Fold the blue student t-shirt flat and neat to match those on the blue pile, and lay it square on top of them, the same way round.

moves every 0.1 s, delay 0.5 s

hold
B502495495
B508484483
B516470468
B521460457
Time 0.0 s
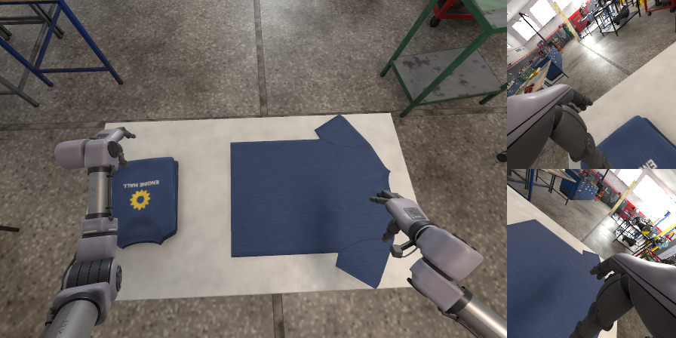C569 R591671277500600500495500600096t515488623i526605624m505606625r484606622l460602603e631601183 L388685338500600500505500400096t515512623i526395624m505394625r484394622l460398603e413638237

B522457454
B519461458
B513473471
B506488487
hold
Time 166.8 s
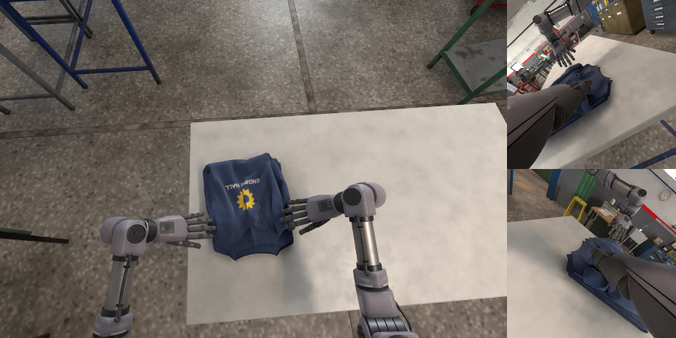C569 R548704282495600499401494486030t555604574i530643597m505653602r480645597l456622586e569654209 L442706268504600501401505485028t555396574i530357597m505347602r480356597l456380588e421651188

R499506499 L502505500
R499506499 L501505500
R499505500 L501505500
R499505500 L501505499
R500505500 L501505500
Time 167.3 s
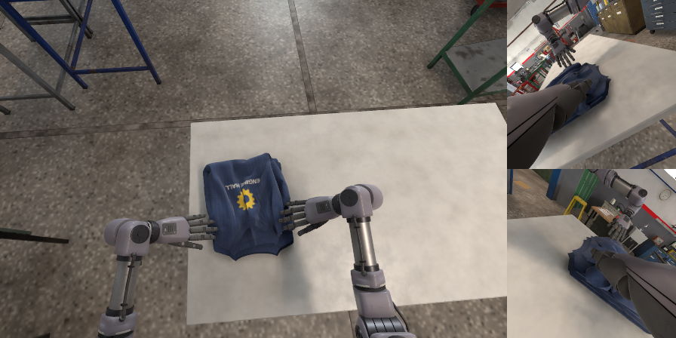C569 R547707281494600499401494486030t555604574i530643597m505653602r480645597l456622586e568655209 L442709267504600500401504485028t555396574i530357597m505347602r480356597l456380588e423651188

R500505499 L501505500
R500503500
hold
hold
hold
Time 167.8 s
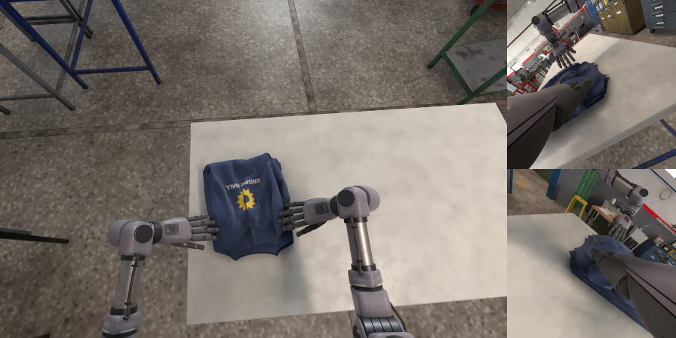C569 R547710281494600499401494486030t555604574i530643597m505653602r480645597l456622586e567655209 L443712267504600501401505485028t555396574i530357597m505347602r480356597l456380588e425652188

R500501500 L500501499
R501503500
R502505499 L500502500500500499500
R503505499 L500503500
R503504499500499500500
R504503498 L500501500r500500501
R505502498 L500501500
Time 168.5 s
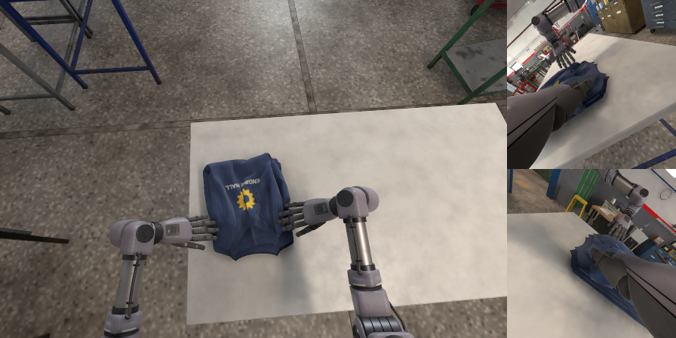C569 R547711281494600499401494486030t555604574i530643597m505654602r480645597l456622586e567655209 L443713267505600501401505485028t555396574i530357597m505347602r480356597l456380588e425652188

R505501498 L500501500r500500501
R505501498
R505501497 L499501500
R505501497 L499501499
R505501497 L499500498
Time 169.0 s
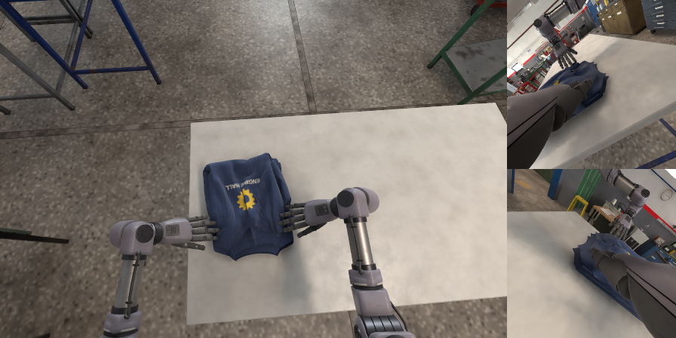C569 R549713280494600499401494485030t555604574i530643597m505654602r480645597l456622586e569654209 L443713267506600501401506485029t555396574i530357597m505347602r480355597l456380588e425652188

R505501498 L499500498
R505501498 L498501498
R505501498 L498501498r500500499
R505501497 L498500498
R505501497 L498500498
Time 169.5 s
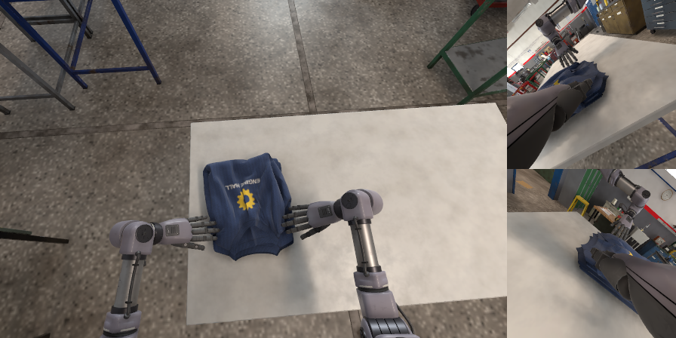C569 R552714279494600499401494485030t555604574i530643597m505654602r480645597l456622586e571654208 L443714267506600501401506485029t555396574i530357597m505347602r480355597l456380588e424652188

R505501498 L498500498r500500499
R504500498 L498500498r500500498
R503500498 Lr500500497
Lr499496492
Lr500498495
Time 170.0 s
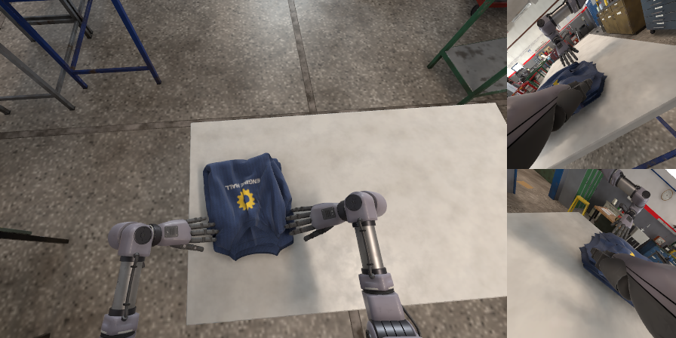C569 R554714278494600499401494485030t555604574i530643597m505654602r480645597l456622586e574653207 L442714266506600501401506485029t555396574i530357597m505347602r480357600l456380588e423651187

Lr500498498
Lr500499501
Lr500500502
hold
hold
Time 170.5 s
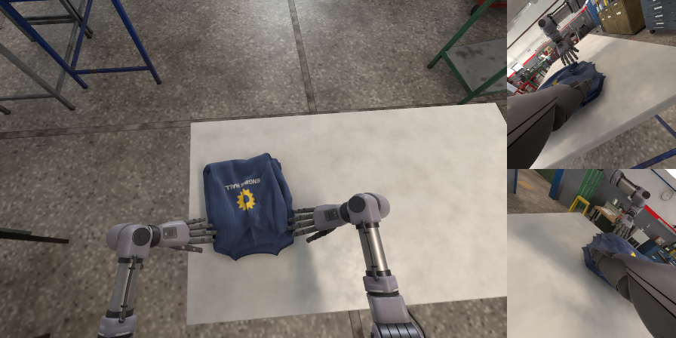C569 R556715277494600499401494485030t555604574i530643597m505654602r480645597l456622586e576653206 L441714265505600501401506485029t555396574i530357597m505347602r480356597l456380588e422651187

R501496500
R501492500
R501490500500500499500 L500500500
R500490500
R500490500
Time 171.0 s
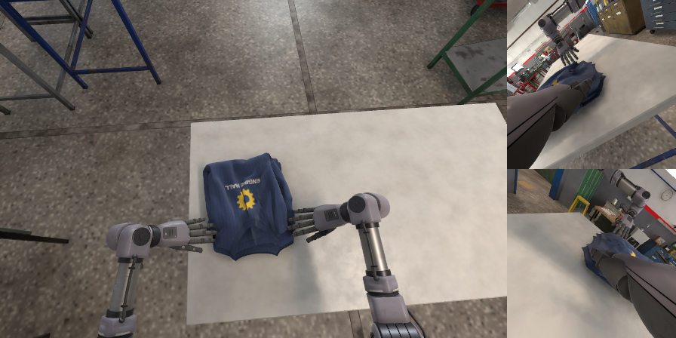C569 R556715277494600499401494485030t555604574i530643597m505654602r480645597l456622586e576653206 L441714265505600501401505485029t555396574i530357597m505347602r480355597l456380588e422651187

R500490501
R498492501
R495495503
R489497504
R485497505
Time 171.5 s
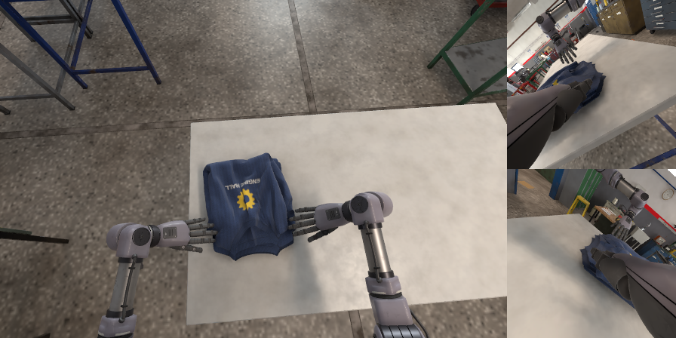C569 R556709277495600499401495485030t555604574i530643597m505654602r480645597l456622586e577653205 L441714265505600501401505485029t555396574i530357597m505347602r480355597l456380588e422651187

R486498504
R488499503
R492503502
R495506501
R497509500
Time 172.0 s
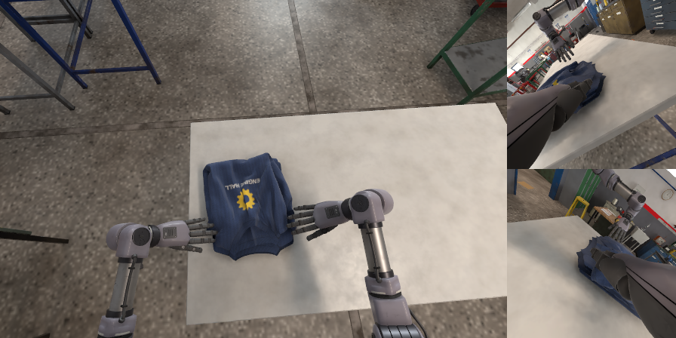C569 R553707278495600499401495485030t555604574i530643597m505654602r480645597l456622586e573654206 L441714265505600501401505485029t555396574i530357597m505347602r480355597l456380588e422651187

R498511500
R498511500
R499509500
R500506499
hold
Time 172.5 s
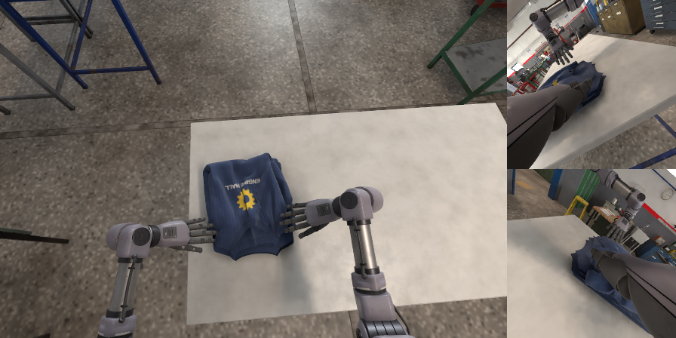C569 R548709279495600499401495485030t555604574i530643597m505654602r480645597l456622586e568655208 L441714265505600501401505485029t555396574i530357597m505347602r480355597l456380588e422651187

hold
hold
Rr500499501
R501501500 L499501500
hold
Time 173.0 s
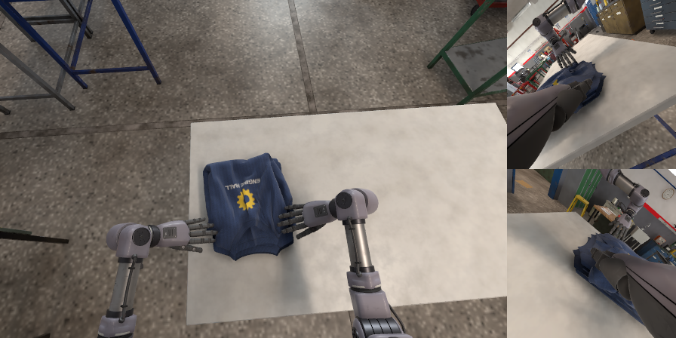C569 R547713279495600499401495485030t555604574i530643597m505654602r480645597l456622586e567655208 L441714265505600501401505485029t555396574i530357597m505347602r480355597l456380588e422651187

R500501500 L499501500
R500502500
L500502499
R501501500 L500502499
R501501500
L499501500
R500501500
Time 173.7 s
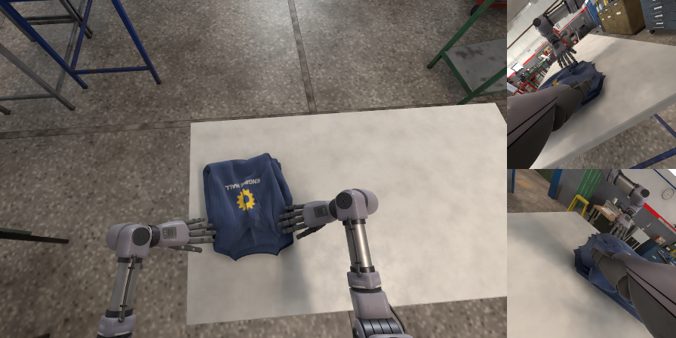C569 R547713279495600499401495485030t555604574i530643597m505654602r480644598l456622586e567655208 L441714265505600501401506485029t555396574i530357597m505347602r480355597l456380588e422651187

hold
hold
hold
hold
R500501500 L500501500
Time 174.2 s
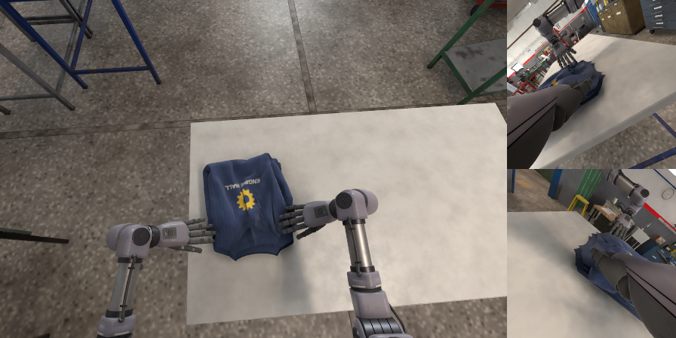C569 R548714279495600499401495485030t555604574i530643597m505654602r480644598l456622586e567655208 L440715265506600501401506485029t555396574i530357597m505347602r480355597l456380588e422651187

R500503500 L500502500r500501500
R500503500 L500502500
R500502500
R500503500 L500502500
R500503500
R500503500 L500502500r500500501
R500503500
R500503500 L500502500
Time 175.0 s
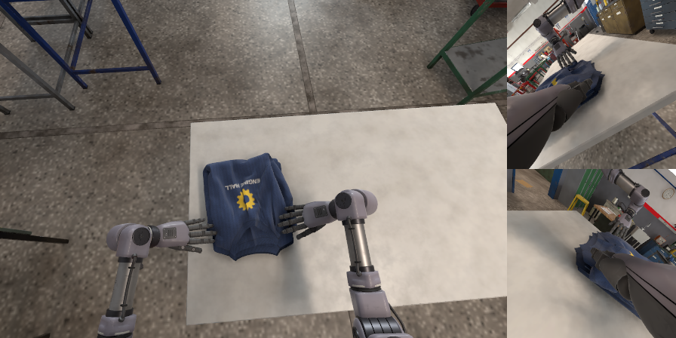C569 R548715279495600499401495485030t555604574i530643597m505654602r480644598l456622586e567655209 L440715265506600501401506485029t555396574i530357597m505347602r480356597l456380588e422651187

R500503500m500499501 L500502500
R500500500500500500500 L500500500
Rr500499501
Rr500499501 L500500499
hold
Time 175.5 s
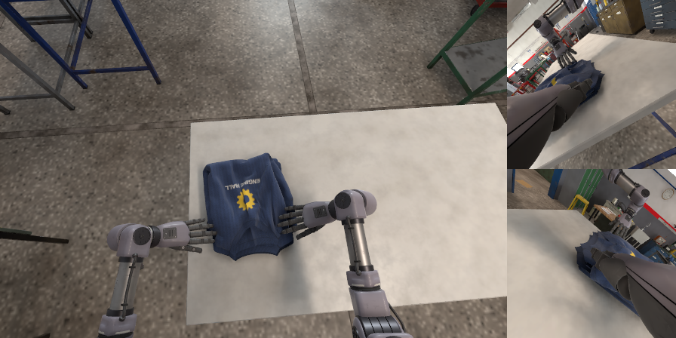C569 R548716279495600499401495485030t555604574i530643597m505654601r480645597l456622586e567655209 L440716265506600501401506485029t555396574i530357597m505347602r480355597l456380588e422651187

Rm500499502 Lr500501501
hold
Rm500498502r500499502
Rm500499500
hold
Rm500499501
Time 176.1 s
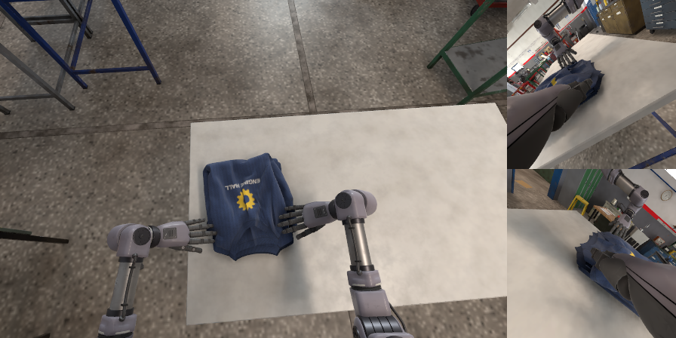C569 R548716280494600499401494485030t555604574i530643597m505654601r480645597l456622586e567655209 L440716265506600501401506485029t555396574i530357597m505346602r480355597l456380588e422651187

Rm500499501r500499501
hold
hold
Rm500499501
R501501499500501498500
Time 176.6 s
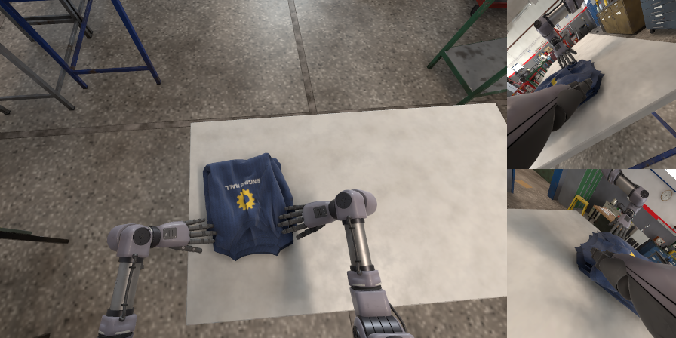C569 R548716280494600499401494485029t555604574i530643597m505653602r480645598l456622586e567655209 L440716265506600501401506485029t555396574i530357597m505346602r480355598l456380588e422651187

R502501498
R503501498r500498501
R505501498
R505501497
R505501497
R504501498m500499502r500498502
R504501498
R504501498r500498503
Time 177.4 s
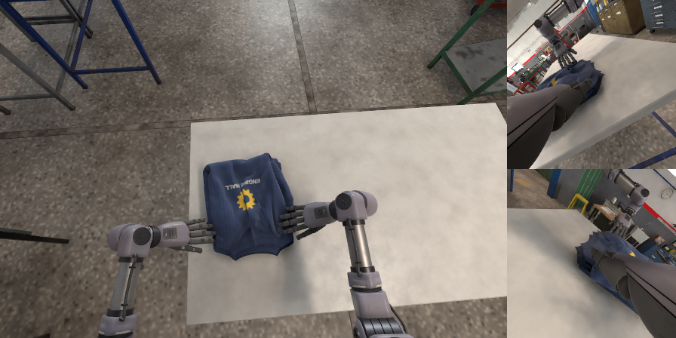C569 R549716279495600500401495486030t555604574i530643597m505653602r480645597l456622586e568655208 L440716265506600501401506485029t555396574i530357597m505346602r480355598l456380588e422651187

R504501498
R505501498 Lm500501501
R505501497
R504501497
R504501498m500498502r500497503
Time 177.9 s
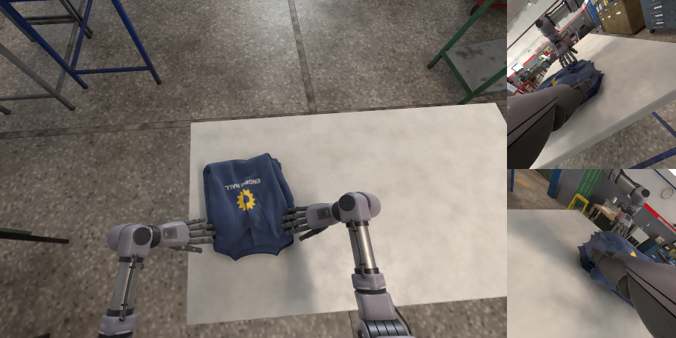C569 R551716278495600499401495486030t555604574i530643597m505654602r480645596l456622586e570654207 L440716265506600501401506485029t555396574i530357597m505346602r480355598l456380588e422651187

R503501498r500497504
Rm500498502 Lr500500501
R501501499
hold
hold
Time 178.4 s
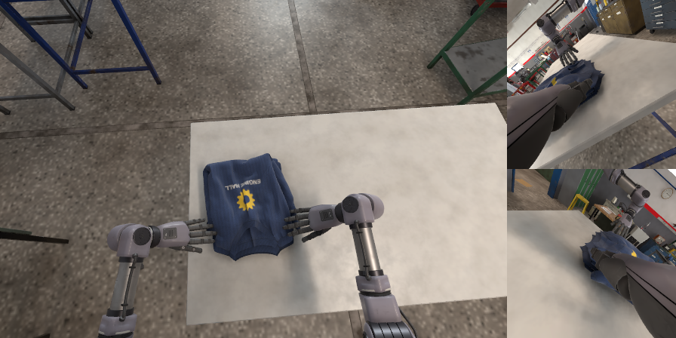C569 R553716277495600500401495486030t555604574i530643597m505654602r480645597l456622586e572654206 L440716265506600501401506485029t555396574i530357597m505347602r480355598l456380588e422651187

Lr500500499
hold
hold
Lr500498497
Lr500500499
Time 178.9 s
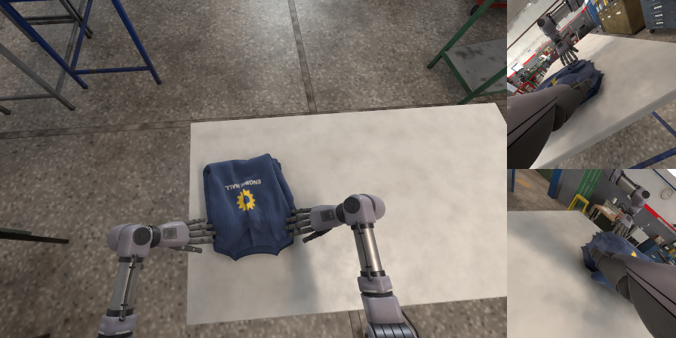C569 R553716277495600500401495486029t555604574i530643597m505653602r480645598l456622586e573654206 L440716265506600501401506485029t555396574i530357597m505347602r480355598l456380588e422651187

Rm500499501 Lr500500498
Lr500500497
Lm500499500
Lr500497493
Rr500497502
Lr500497495
Lm500500499r500496496
Lr500496496
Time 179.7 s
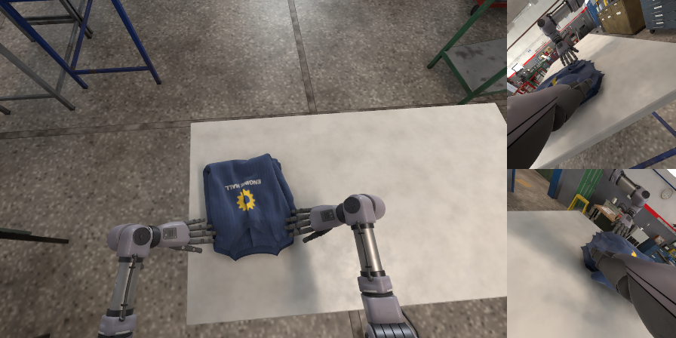C569 R553716277495600500401495486029t555604574i530643597m505653602r480645598l456622586e573654206 L440716265506600501401506485029t555396574i530357597m505347602r480356599l456379588e422651187

Lm500501500r500502504
Rr500497503 Lm500501501r501505508
Lr501505508
Lr501503505
Rr500497504 Lr500502503
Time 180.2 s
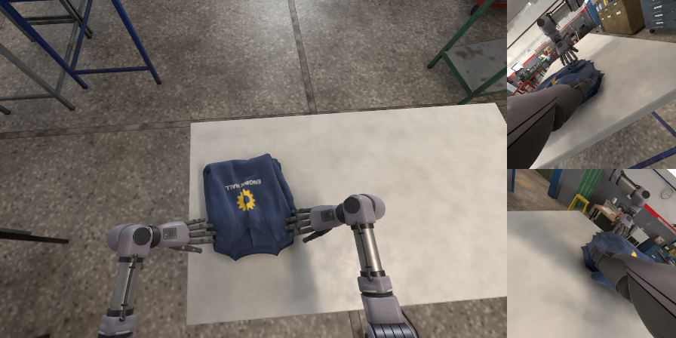C569 R553716277495600500401495486029t555604574i530643597m505653602r480644597l456622586e573654206 L440716265506600501401506485029t555396574i530357597m505346601r479352590l456379587e422651187

hold
Rr500498503
hold
hold
R501495500 L500495499
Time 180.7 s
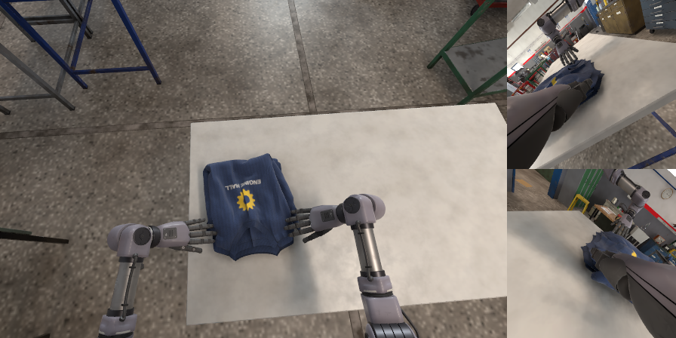C569 R553716277495600500401495486030t555604574i530643597m505653602r480644597l456622586e573654206 L440716265506600501401506485029t555396574i530357597m505346601r480355598l456379587e422651187

R501489500499499499500 L500489499
R500486500 L500486500
R499485501m500501499r500501499 L500486501r500499499
R499485501r500502498 L500486501
R499485503 L500486501
R499486507 L499486503l500498497
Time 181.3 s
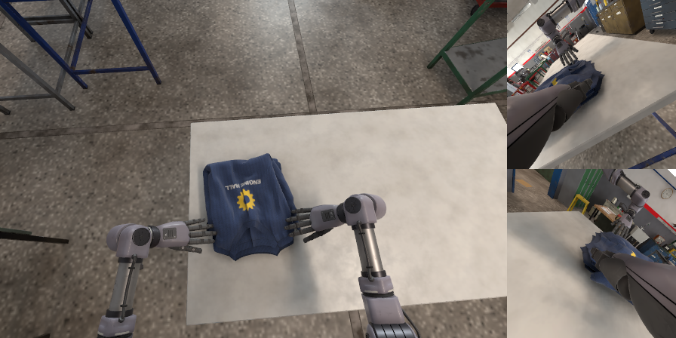C569 R554714277495600499401495485029t555604574i530643597m505652603r480643600l456622586e573654206 L441714265506600501401506485029t555396574i530357597m505347602r480356599l456379587e422651186

R499486511 L498487507
R498486517 L498486513
R497487523 L497486518l500498498
R495489526 L496488522
R495492526 L495490525
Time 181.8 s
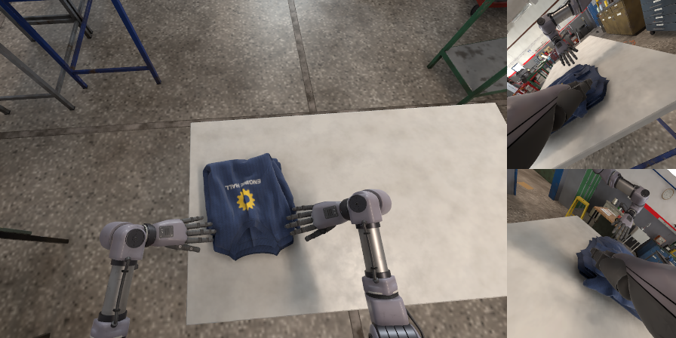C569 R553706278496600499401495485029t555604574i530643597m505653602r480644598l456622586e575653206 L440706266505600501401505485029t555396574i530357597m505347602r480355598l456379587e419650186

R495496525 L496493524l500498498
R495498525 L498496524
R494499524 L499498523
R493499525 L499499524
R492499526 L498499525
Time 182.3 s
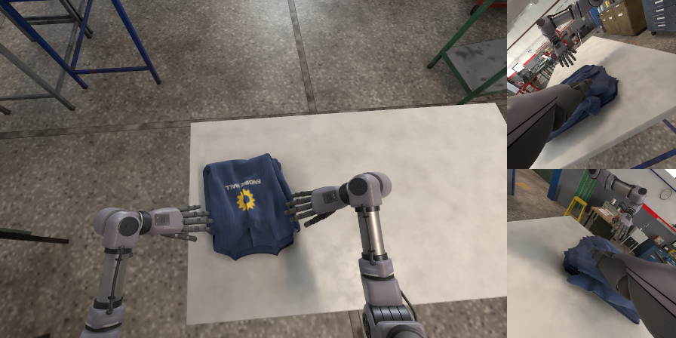C569 R551699291496600499401495485030t555604574i530643597m505653602r480644598l456622586e572653218 L438699277505600501401505485029t555396574i530357597m505347602r480355598l456378585e417651195

R491499526 L498499525
R491499526 L499499525
R491500525 L499499524
R491500524 L499499524
R491500524 L499500524
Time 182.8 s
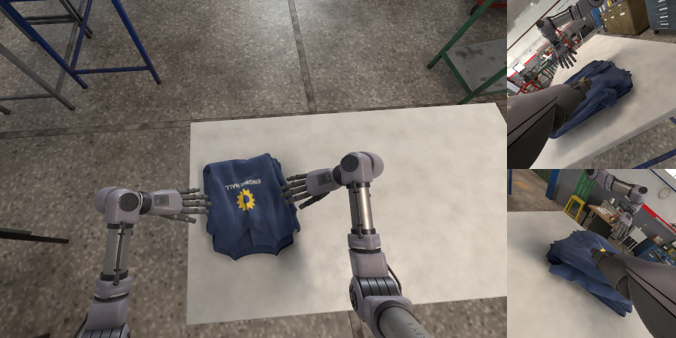C569 R548699304496600498401495485030t555604574i530643597m505653602r480644598l456622586e566651233 L437698289505600500401505485029t555396574i530357597m505347602r480355598l456377585e420652209

R493499523 L500500522
R493500522 L500500520
R493501520 L499501519501500501500
R494503519 L499502518
R495505517 L500504517
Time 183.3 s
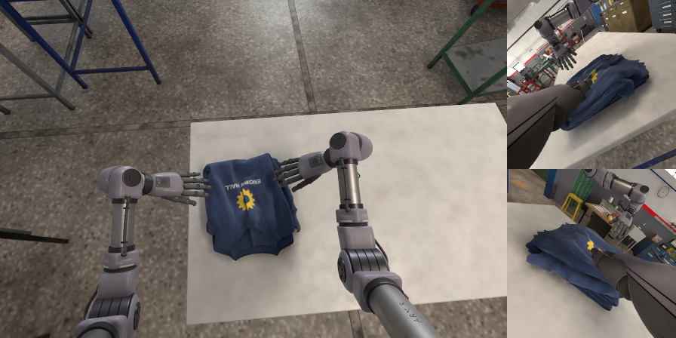C569 R543699319496600498401495485030t555604574i530643597m505653602r480644598l456622586e560646247 L437698304506600500401506485029t555396574i530357597m505347602r480355598l456377585e423651223

R495507516 L500507515
R496508514 L500508513
R496508513 L500508513
R497507512 L500508511
R497506510 L500507509
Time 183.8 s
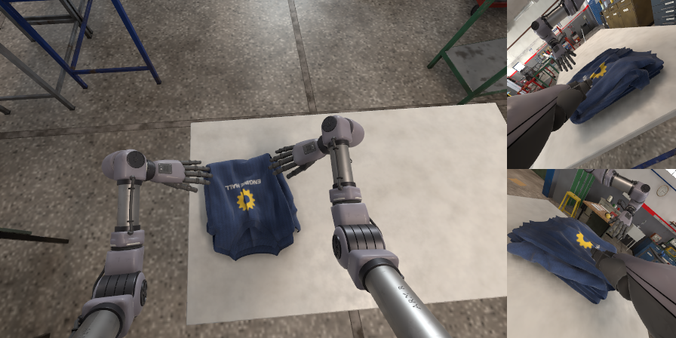C569 R540700329496600498401495485030t555604574i530643597m505653602r480644598l456622586e557639259 L437699314505600501401505485029t555396574i530357597m505347602r480355598l456377585e426648234

R499504506 L500504505
hold
hold
hold
R500503500 L500503500
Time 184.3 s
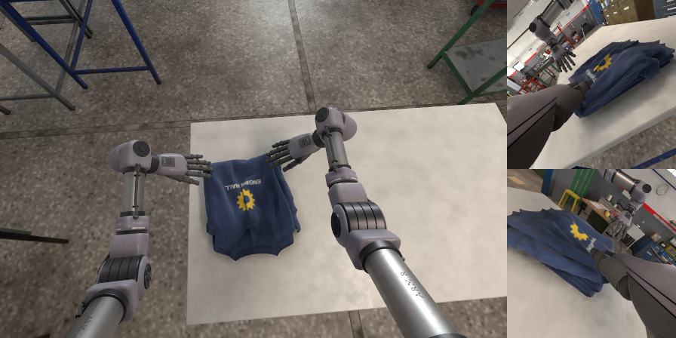C569 R538704336496600498401495485030t555604574i530643597m505653602r480644598l456622586e555630269 L437703319505600501401505485029t555396574i530357597m505347602r480355598l456377585e428645242

R500506500 L500507500
R500507500 L500508500
R500507500 L500508500
R500507501 L500508500
R500508500 L500508500
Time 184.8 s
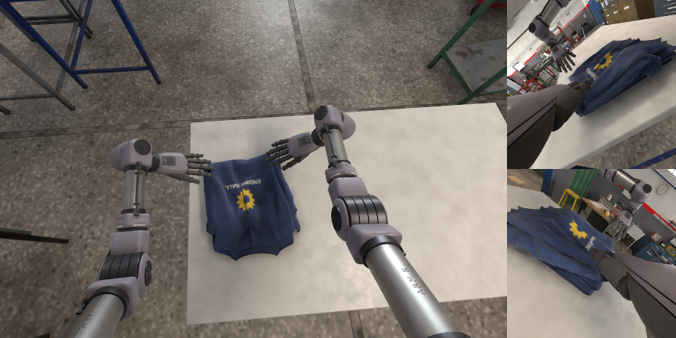C569 R538705336496600499401495485030t555604574i530643597m505653602r480644598l456622586e555628271 L437704320505600501401505485029t555396574i530357597m505347602r480355598l456377585e428645242

R500507500 L500508501
R500506499e499478517 L500508501
R500503499e499483512 L501508500
L501508499
L500505499
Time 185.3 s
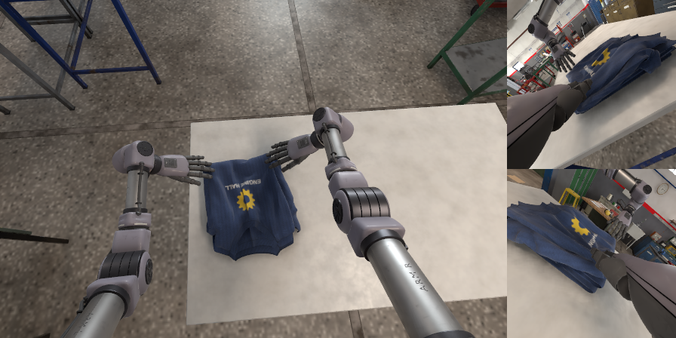C569 R538709336496600499401495485030t555604574i530643597m505653602r480644598l456622586e555623275 L437708320505600501401505485029t555396574i530357597m505347602r480355598l456377585e429644243

hold
hold
hold
hold
R500501499e500496503 L500501500
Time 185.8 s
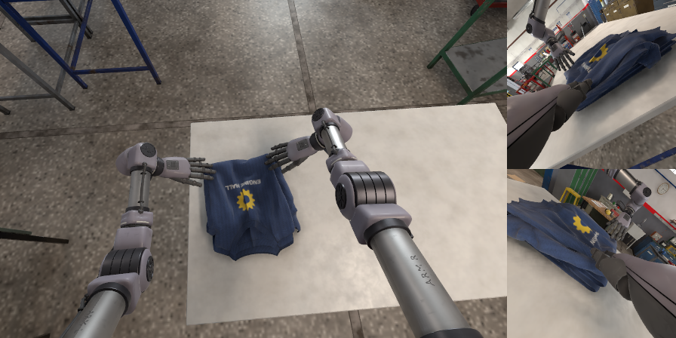C569 R538711336496600499401495485030t555604574i530643597m505653602r480644598l456622586e554617280 L437712320505600501401505485029t555396574i530357597m505347602r480355598l456377585e429644245

R500502499 L500503500
R500501499 L500504500m500500501
L500503500
hold
Lm500501500
Lm500500499
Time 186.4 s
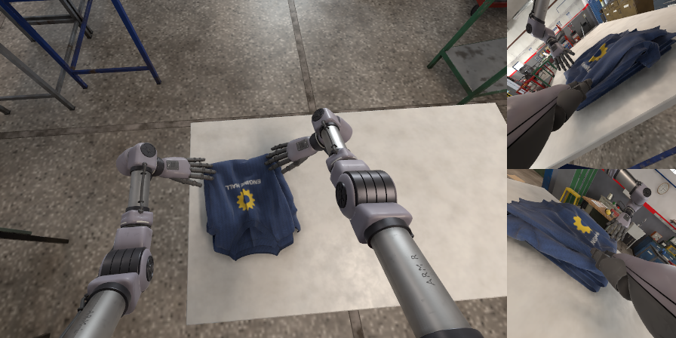C569 R538711336496600499401496485030t555604574i530643597m505653602r480644598l456622586e554616280 L437713320505600501401505485029t555396574i530357597m505346601r480355598l456377585e429644245

hold
L500501500m500499498
Lm500499498
Lm500498496
Lm500497495
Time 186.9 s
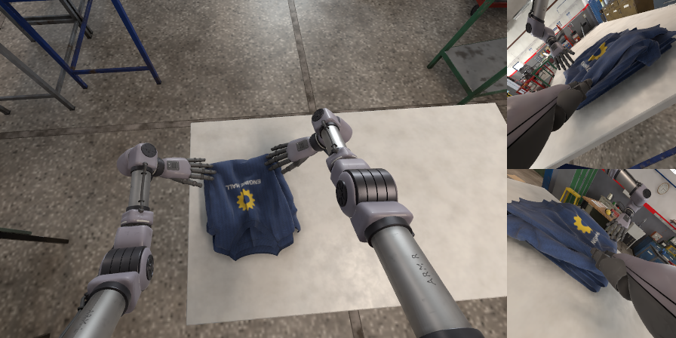C569 R538711335496600499401495485030t555604574i530643597m505653602r480644598l456622586e554616281 L437714320505600501401505485028t555396574i530357597m505348604r480355598l456377585e429643245

Lm500497494
Lm500497494r500501500
Lm500496492
Lm500496492
Lm500495490
Lm500501501
Lm500501503
Lm500503506
Lm500503504
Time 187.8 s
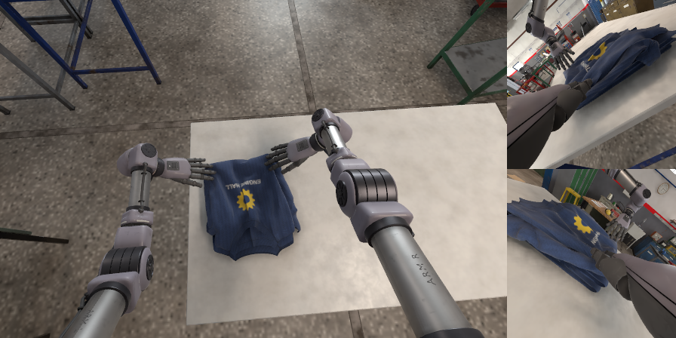C569 R538711335496600499401495485030t555604574i530643597m505653602r480644598l456622586e554616281 L437714320505600501401505485030t555396574i530357597m505345600r480356597l456377585e429643245

Lm500503504
hold
hold
Lm500501502
hold
